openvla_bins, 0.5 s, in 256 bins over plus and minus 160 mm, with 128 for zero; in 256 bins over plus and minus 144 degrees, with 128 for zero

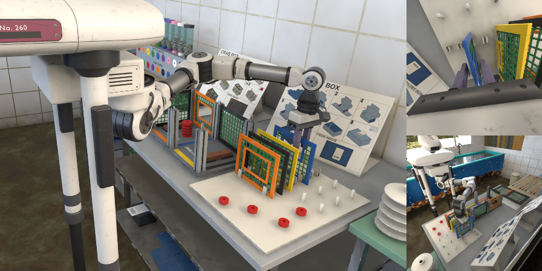R 317 33 1149, -6 91 41, -83 18 -53, 29. Base. Camera 1405, 6 -91 -41

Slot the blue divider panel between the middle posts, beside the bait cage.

128 128 128 128 128 128 0 128 128 128
